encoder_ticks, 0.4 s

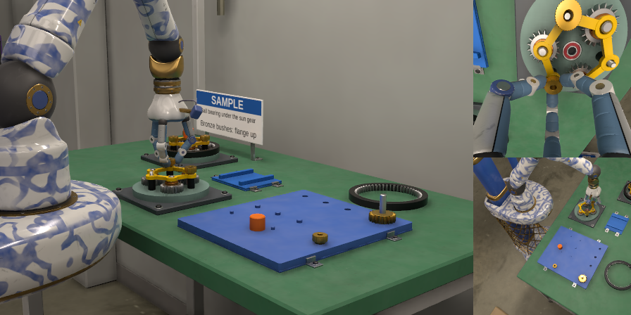R joints -12 33 17 105 -14 44 -121, 473 197 894, 0 0 -100, -92 39 0, 20, tips 0 -17 145, 18 10 145, -14 8 146. Torso joints 528. Base. Camera -350 -1003 1223, 63 74 -22, 76 -65 0
1912,2422,2246,3241,1891,2551,676,20,0,-17,145,18,10,145,-14,8,146,528,0,0,2048

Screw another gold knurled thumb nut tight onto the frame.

1791,2411,2092,3241,2010,2539,1187,5,0,-2,137,-3,-1,133,7,-4,132,529,0,0,2048
